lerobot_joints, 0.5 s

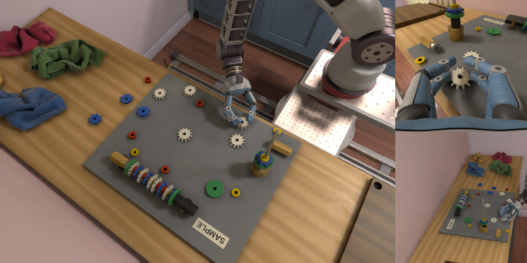R joints 66 47 126 66 68 -84, 610 -226 44, 65 64 -42, 70 -71 1, 13, tips 18 -16 145, 18 14 144, -18 25 147, -18 -29 147. Torso joints 418. Base. Camera 1074 -55 853, -37 -30 -88, -57 82 -4
{"j1.pos": 66.3, "j2.pos": 46.9, "j3.pos": 126.3, "j4.pos": 66.5, "j5.pos": 67.8, "j6.pos": -83.7, "grip.pos": 11, "thumb_x.pos": 18.4, "thumb_y.pos": -15.6, "thumb_z.pos": 145.1, "index_x.pos": 18.4, "index_y.pos": 13.8, "index_z.pos": 144.1, "middle_x.pos": -18.4, "middle_y.pos": 24.8, "middle_z.pos": 146.8, "ring_x.pos": -18.4, "ring_y.pos": -28.9, "ring_z.pos": 146.6, "t1.pos": 418.2, "forward.pos": 0.0, "left.pos": 0.0, "turn_left.pos": 0.0}

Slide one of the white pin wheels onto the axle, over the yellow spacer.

{"j1.pos": 64.0, "j2.pos": 35.4, "j3.pos": 129.8, "j4.pos": 65.9, "j5.pos": 70.7, "j6.pos": -75.8, "grip.pos": 10, "thumb_x.pos": 18.4, "thumb_y.pos": -15.4, "thumb_z.pos": 145.1, "index_x.pos": 18.4, "index_y.pos": 13.2, "index_z.pos": 143.9, "middle_x.pos": -18.4, "middle_y.pos": 14.1, "middle_z.pos": 144.1, "ring_x.pos": -18.4, "ring_y.pos": -17.6, "ring_z.pos": 144.2, "t1.pos": 418.3, "forward.pos": 0.0, "left.pos": 0.0, "turn_left.pos": 0.0}
